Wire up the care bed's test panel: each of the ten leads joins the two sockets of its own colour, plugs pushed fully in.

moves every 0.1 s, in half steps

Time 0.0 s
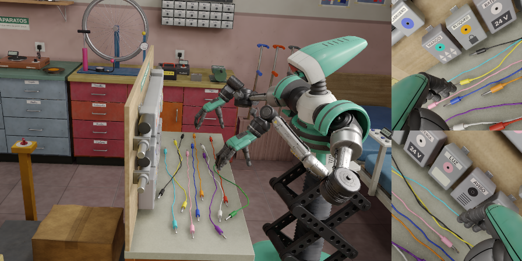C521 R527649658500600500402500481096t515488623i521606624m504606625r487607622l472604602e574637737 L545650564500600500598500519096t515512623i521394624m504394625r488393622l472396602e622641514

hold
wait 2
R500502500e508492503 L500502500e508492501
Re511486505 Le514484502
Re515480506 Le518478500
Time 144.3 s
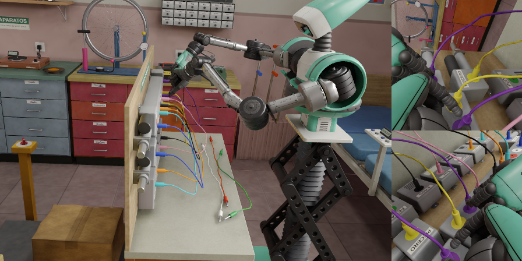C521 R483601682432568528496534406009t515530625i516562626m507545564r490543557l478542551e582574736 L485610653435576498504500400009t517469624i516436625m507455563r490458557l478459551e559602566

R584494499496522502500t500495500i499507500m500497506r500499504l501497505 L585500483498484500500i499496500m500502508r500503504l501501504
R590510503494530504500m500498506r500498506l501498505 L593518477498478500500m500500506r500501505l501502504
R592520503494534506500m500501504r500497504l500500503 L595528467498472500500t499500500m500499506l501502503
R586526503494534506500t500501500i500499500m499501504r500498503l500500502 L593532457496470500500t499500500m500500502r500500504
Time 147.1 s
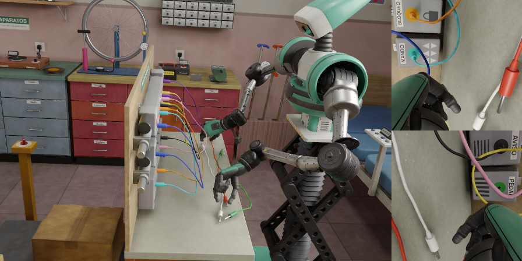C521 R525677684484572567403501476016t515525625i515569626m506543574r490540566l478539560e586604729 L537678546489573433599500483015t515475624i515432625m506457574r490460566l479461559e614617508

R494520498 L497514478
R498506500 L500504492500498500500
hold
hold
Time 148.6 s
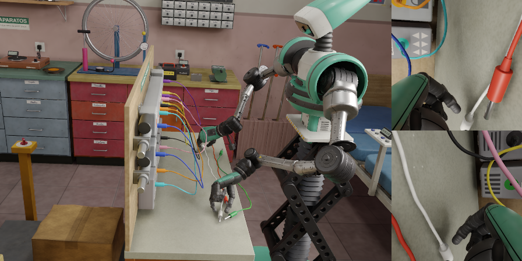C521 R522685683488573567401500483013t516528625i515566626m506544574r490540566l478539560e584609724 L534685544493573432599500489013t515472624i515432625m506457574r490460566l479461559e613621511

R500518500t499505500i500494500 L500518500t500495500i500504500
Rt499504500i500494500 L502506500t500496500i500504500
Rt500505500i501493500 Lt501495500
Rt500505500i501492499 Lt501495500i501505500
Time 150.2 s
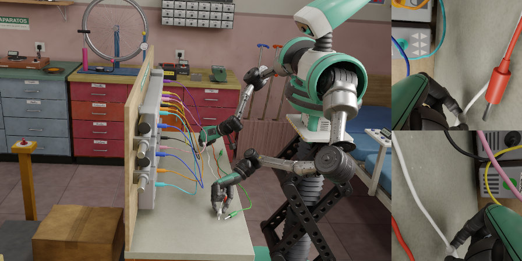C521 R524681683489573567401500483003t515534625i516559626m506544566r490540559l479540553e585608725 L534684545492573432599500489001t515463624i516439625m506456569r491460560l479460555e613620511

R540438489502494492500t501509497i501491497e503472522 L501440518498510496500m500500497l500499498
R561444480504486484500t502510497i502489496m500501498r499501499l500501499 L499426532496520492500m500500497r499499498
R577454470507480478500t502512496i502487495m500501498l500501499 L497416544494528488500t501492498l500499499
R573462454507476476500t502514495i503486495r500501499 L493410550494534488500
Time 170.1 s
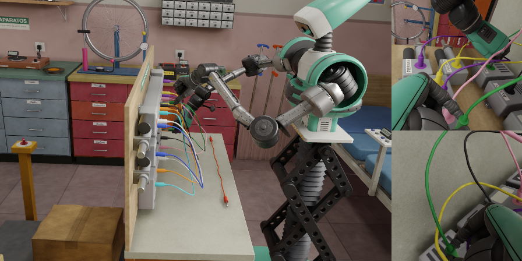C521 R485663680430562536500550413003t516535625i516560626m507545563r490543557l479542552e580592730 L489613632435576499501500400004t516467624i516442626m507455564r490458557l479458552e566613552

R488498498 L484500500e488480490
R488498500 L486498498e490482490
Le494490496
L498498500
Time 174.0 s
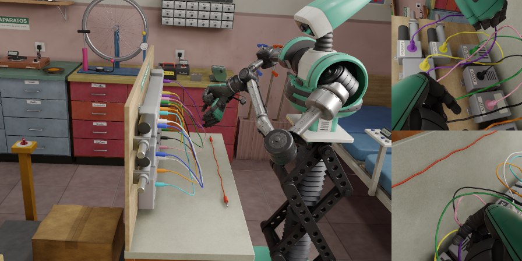C521 R522650676430562535500550413012t515528624i515566625m507544575r490540566l479539559e600583743 L521619618440575473541500409012t515472624i515433625m506457573r490460566l479460559e578620537

R510498502 L506508494498496500500
hold
hold
hold
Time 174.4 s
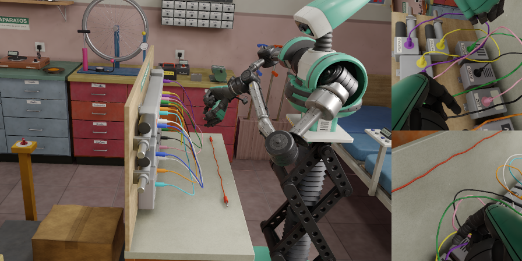C521 R523650676430562536500550413012t515528624i515566625m507544575r490540566l479539560e601582744 L522620617441575471543499410013t515472624i515433625m506457574r490460566l479460559e579620537

hold
L500498500
hold
hold
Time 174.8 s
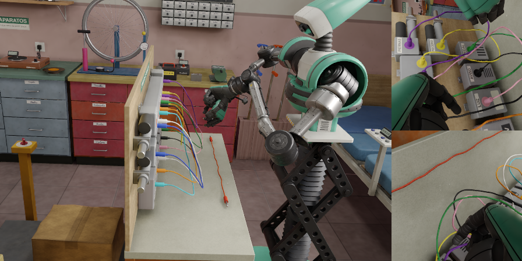C521 R523650676430562536500550413012t515528624i515566625m507544575r490540566l479539560e601582744 L522620617441575471542499409013t515472624i515433625m506457574r490460566l479460559e578620537

hold
hold
hold
hold
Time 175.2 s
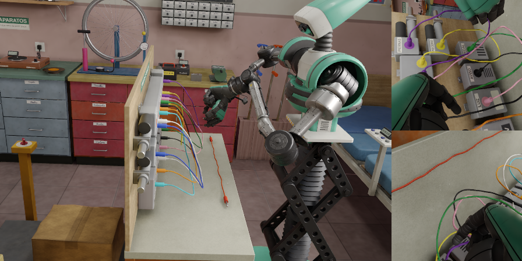C521 R523650676430562536500550413012t515528624i515566625m507544575r490540566l479539560e601582744 L522620617441575471542499409013t515472624i515433625m506457574r490460566l479460559e578620537

hold
hold
hold
R496508504496508502500t500497500i500502500 L504498494498494500500t500502500i500499500
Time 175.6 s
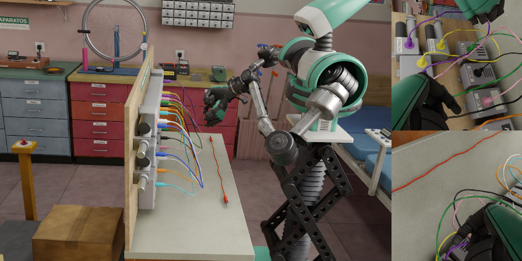C521 R523650676430562536500550413012t515528624i515566625m507544575r490540566l479539560e601582744 L522620617441575471542499409013t515472624i515433625m506457574r490460566l479460559e578620537

R492516508492516504500 L510496486498488498500
R490524512490524506500 L515494480498484498500i500499500
R488528514488530508500 L519494475496480498500
R492530514486532510500 L521504471496478498500
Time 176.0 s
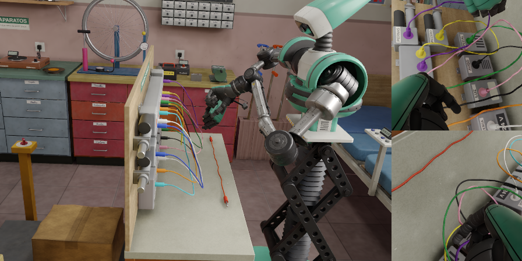C521 R521654679434562542484544411016t515525624i516568625m507544575r490540566l479539560e601585743 L524619613445575464552497415015t515474624i515432625m506456574r490460566l479460559e578621538

R496530516486534510500 L521514469496476500500
R502528514488534510500 L521528467496476500500
R506526514488534510500e496514496 L523536465496474500500
R510526514488534510500 L523544463498474500500
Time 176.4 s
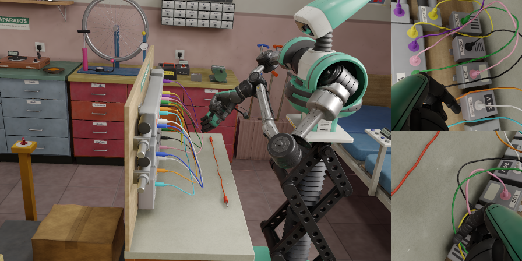C521 R521660682441562551460533414016t515525624i516568625m507544575r490540566l479539560e601588742 L529624606453575453566495425015t515474624i515432625m506456574r490460566l479460559e582623536

R512524514490534510500 L523552461498474498500
R516524514490534508500 L521558459498474500500
R518522515490534508500 L523560459498474500500
R519520519490534510500 L523560457498474500500
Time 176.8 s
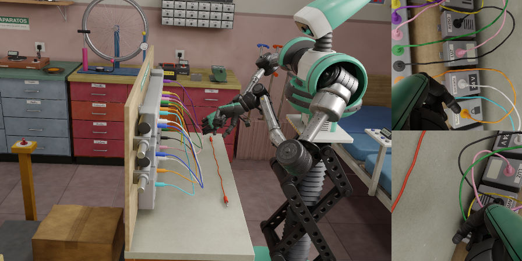C521 R524666686450563560439524424016t515525624i516568625m507544575r490540566l479539560e601592741 L534635597463574445579494439015t515474624i515432625m506456574r490460566l479460559e589626532

R521516523490536510500 L521560457498474502500
R521512529490536508500 L517560456500472502500
R521508531490534508500 L517560454500472502500
R523504537490534508500 L515558454500472504500
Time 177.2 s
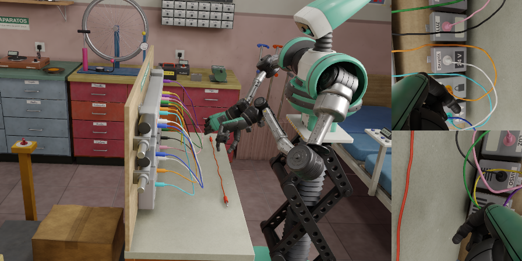C521 R529668691462565566421514441016t515525624i516568625m507544575r490540566l479539560e602594741 L538648588474574438589495455015t515474624i515432625m506456574r490460566l479460559e598628528

R525500543492534508500 L513556452500470504500
R527496549492536508500 L509554452500470504500
R526496553492536508500 L507554452500470504500e522500491
R523500551492536508500 L507556456500470506500e520502495
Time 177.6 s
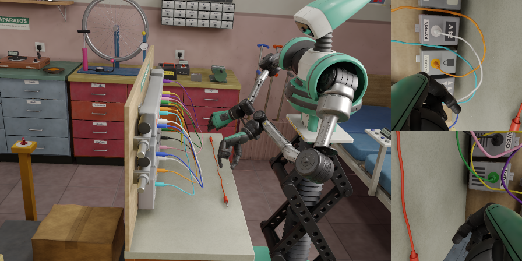C521 R535668701475568569408505462016t515525624i516568625m507544575r490540566l479539560e606592743 L541660578485574434597497476015t515474624i515432625m506456574r490460566l479460559e604629525

R517508547492534506500 L507560460500470506500e520506501
R505528538492534504500 L507566466500472502500
R493544530492534502500 L503566476500474502500
R488548516492528500500 L502560486500480500500
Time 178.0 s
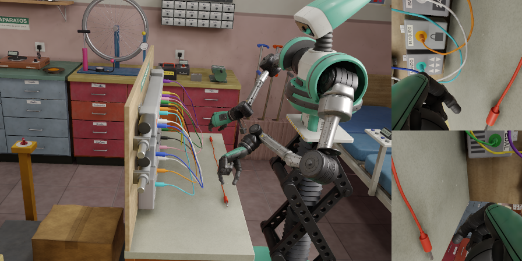C521 R537673709490572569401500485016t515525624i516568625m507544575r490540566l479539560e605594742 L543673571498573432600500496015t515474624i515432625m506456574r490460566l479460559e608631527

R486540510496520500500 L500544494500486500500
R490524504498510500500 L502524498500492500500
hold
hold
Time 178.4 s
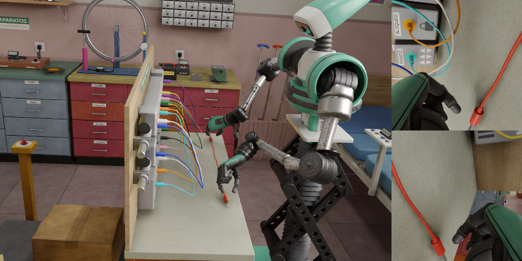C521 R535679711496573568400500495016t515525624i516568625m507544575r490540566l479539560e603598739 L543679570502573432600500503015t515474624i515432625m506456574r490460566l479460559e608633529

hold
R492516498500502500500 L490518498500498500500
R484532498500506500500t500502500i499499500 L482536495500494500500t500498500i500503500
R484538498t500505500i499497500e480524483 L484542496t500496500i500505500
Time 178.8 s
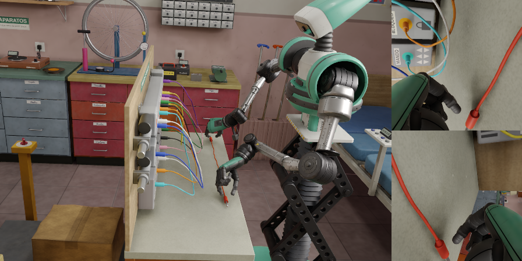C521 R534682710498573568400500497016t515525624i515568625m507544575r490540566l479539560e602601738 L542683569504573432600500505015t515474624i515432625m506456574r490460566l479460559e608634531

R492530500 L492534498i500505500
R498516500t500504500i500497500 L498520500t500497500i500505500
Rt500503500i500497500 Lt500497500i501505500
Rt500503500i500496500 Lt500497500i500505500
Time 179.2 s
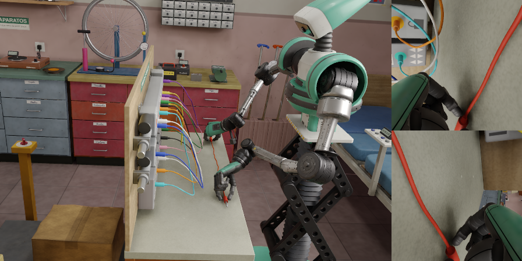C521 R533686711498573568400500498009t515530624i515565625m507543575r490540566l479539560e600603736 L540687569504573432600500506008t515470624i515437626m506456574r490460566l479460559e608635532

Rt500503500 Lt500497500i501507499
Rt500503500i500496500 L502502498t500496500i501508499
R500498500t500503500i500496500 Li501508499
Rt500503500i500495500 Lt500501500i501505499
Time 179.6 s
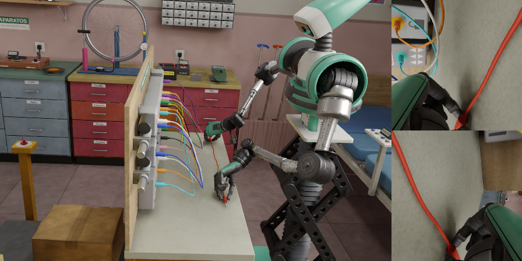C521 R533686710498573568400500497004t515534624i515562626m507543575r490540566l479539560e600603736 L540687569504573432600500506004t515467624i515440626m506456574r490460566l479460559e608635532

Rt500499500i500498500 Lt500497499i501507498r500500499
Rt501504499i501496499m500500499l500500499 Lt501492497i502511496m500500497r500500497l500500498
Rt501509497i501492497m500500497r500500497l500500497 L502502500t501488496i502512495l501500497
Rt501514496i502488496 L502500500t501487496i502514495m500500497r500500497
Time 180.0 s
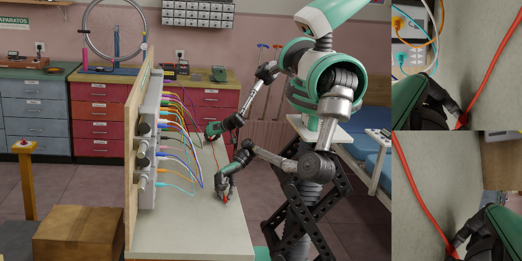C521 R533686711498573568400500497003t515534624i516560625m507544573r490540565l479539559e600603736 L540687569504573432600500506003t515467624i516442626m506456572r490460564l479460558e608635532

R500496500t501515495i502487495m500500497r500500497l501500497 L502498500t502486496i503516494m500500497r500500497l501499498
R500490498t501515495i502486495m500500497r500500497l501500498 L502492500m500500497r500500497l500500498
R504472498i503485495m500500497l501501498 L502476502t501490497i502511496m500500497r500500497l500500498
R510454492t502515495m500500497r500500497l500500498 L500462502t500494498i500506498m500500497r500500497l500500498
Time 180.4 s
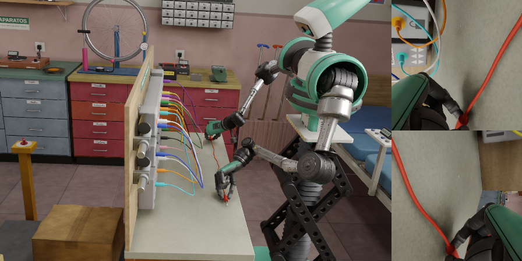C521 R533684710498573568400500497002t515535624i516559625m507544570r490540561l479540555e600602737 L541685569504573432600500506002t515467624i516442626m506456569r490460560l479460555e608634532

R511444472500496500500m500500497r500500497l500500498 L498448500498504498500m500500497l500499498e488488484
R510442446500490500500 L496440494496512496500i501507498m500500497r500499498l500499498
R506446422502486500500m500500497r500501498l500501498 L492436488494518494500
R503454404502484500500 L490438484494522492500
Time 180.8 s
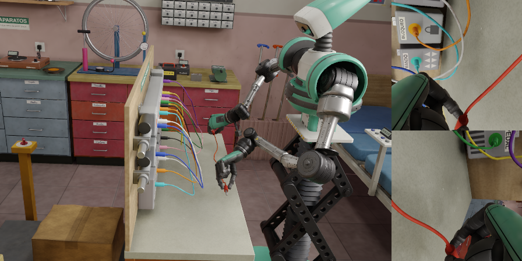C521 R535672700494573568400500491002t515535624i517559625m507544566r490540559l479540553e600600738 L540673568500572430600498498003t515467624i516442626m506456565r491460558l479459552e606631527

R501456398500482502500m500500497r500501498l500501498 L490438484494524490500r499498500
R501456398500482502500e465532467 L490440484494524490500
R501454400500480500500e459528463 L490440484494524492500
R501452400500478500500m500501499r499502499l500501499e457528461 L488442484494524492500
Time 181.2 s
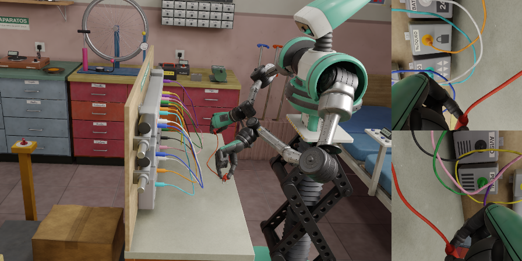C521 R535663679484573566402499478002t515535624i517559625m507544564r490541557l478541551e593607731 L537661565492569428598491481003t515467624i516442626m506456565r490458558l478459552e604625519

R499450402500476500500e459526459 L486444484494524492500
R497448402502474498500e457524457 L484446484492526490500
R495446404502472498500e453516453 L482446483492526492500
R495446406502470496500 L480450483494526492500
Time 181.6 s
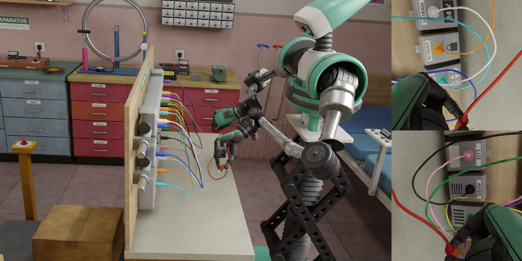C521 R534653659473573563408500461002t515535624i517559625m507545563r490542556l478542551e584612722 L534649561483566427592483464003t515467624i516442626m506456565r490458558l478459552e603618513

R493442408502468496500 L478452483494526492500
R493440408502466496500 L479452481494526492500
R493440408502466496500 L481452481494526492500
R491442408502468496500 L480452483494528492500
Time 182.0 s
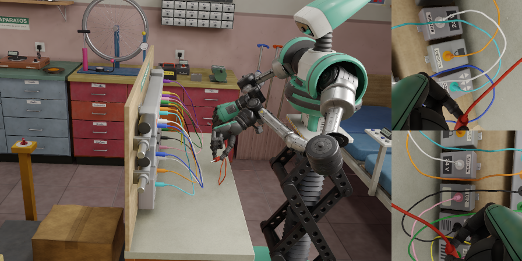C521 R532641639461573557420504440002t515535624i517559625m507545563r490542556l478542551e574613710 L529639558473564428582477448003t515467624i516442626m506456565r490458558l478459552e602610506

R491442410502468496500t503515495r500501500e450486439 L478452483494528492500t501493499r500500499
R491442410502466496500e452480439 L478452483494528492500t501492498i501508497m500499499
R493440410502466496500e456478437 L479452481494526492500t502490497i502510497r500499499l500499499
R493440410502468496500 L479450481494526492500t502488496i502511496m500499498r500499499
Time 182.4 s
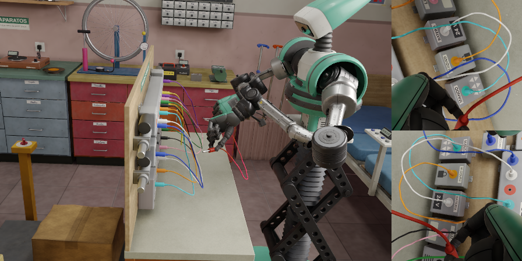C521 R529629620451573548436508423002t516535624i517559625m507545563r490543556l478542551e564610697 L525629555462563432568469434003t515467624i516442625m507455564r490458557l478459552e603602501

R491440410502468498500 L479450481494528492500t501487496i502512496
R489442410502466498500 L478450483494528492500t501486496i502515495
R477446413500464498500 L472450483494530492500t501485495i502515494r500500499
R464452419498462496500 L464450483494532492500
